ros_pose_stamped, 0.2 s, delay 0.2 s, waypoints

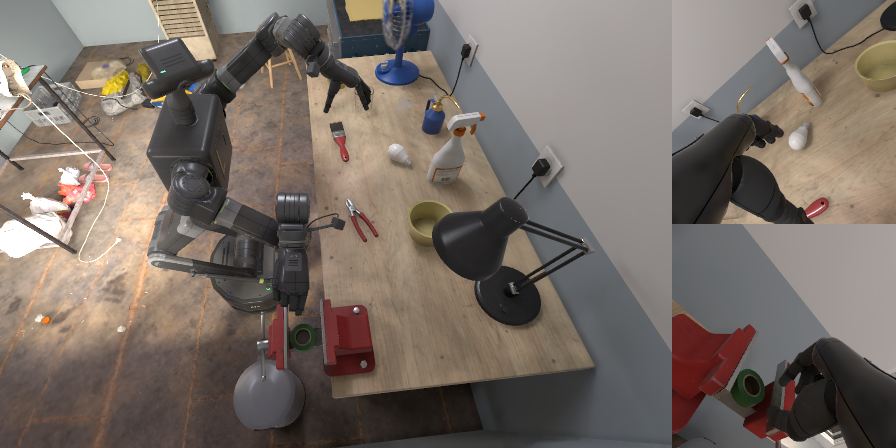R 340 -563 1056, -18 -33 -93, 4 -94 33, 15, tips 15 26 124, 15 67 125, 6 43 75, -10 40 66, -22 39 60. L 516 -37 1182, 0 0 -100, -100 0 0, 96, tips 15 12 123, 21 -106 124, 4 -106 125, -13 -107 122, -28 -104 102. Camera 432 -796 1733, 2 54 -84, 99 -10 -4
right_pose: {position: {x: 0.3402, y: -0.5632, z: 1.0562}, orientation: {x: 0.981, y: 0.005, z: -0.093, w: 0.168}}
right_gripper: {position: 0.0146}
right_thumb: {thumb_x: 0.0151, thumb_y: 0.0259, thumb_z: 0.1241}
right_index: {index_x: 0.0152, index_y: 0.0674, index_z: 0.1253}
right_middle: {middle_x: 0.0062, middle_y: 0.0435, middle_z: 0.0747}
right_ring: {ring_x: -0.0103, ring_y: 0.0400, ring_z: 0.0657}
right_little: {little_x: -0.0216, little_y: 0.0393, little_z: 0.0596}
left_pose: {position: {x: 0.5160, y: -0.0371, z: 1.1816}, orientation: {x: 0.708, y: -0.706, z: -0.002, w: 0.000}}
left_gripper: {position: 0.0960}
left_thumb: {thumb_x: 0.0151, thumb_y: 0.0120, thumb_z: 0.1231}
left_index: {index_x: 0.0211, index_y: -0.1057, index_z: 0.1242}
left_middle: {middle_x: 0.0040, middle_y: -0.1062, middle_z: 0.1253}
left_ring: {ring_x: -0.0125, ring_y: -0.1069, ring_z: 0.1215}
left_little: {little_x: -0.0281, little_y: -0.1044, little_z: 0.1022}

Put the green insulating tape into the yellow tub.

right_pose: {position: {x: 0.3433, y: -0.5885, z: 1.0127}, orientation: {x: 0.972, y: 0.030, z: -0.185, w: 0.144}}
right_thumb: {thumb_x: 0.0152, thumb_y: 0.0258, thumb_z: 0.1241}
right_index: {index_x: 0.0149, index_y: 0.0676, index_z: 0.1252}
right_middle: {middle_x: 0.0061, middle_y: 0.0434, middle_z: 0.0742}
right_ring: {ring_x: -0.0104, ring_y: 0.0401, ring_z: 0.0657}
right_little: {little_x: -0.0213, little_y: 0.0393, little_z: 0.0592}
left_pose: {position: {x: 0.5158, y: -0.0370, z: 1.1821}, orientation: {x: 0.708, y: -0.706, z: -0.001, w: 0.000}}
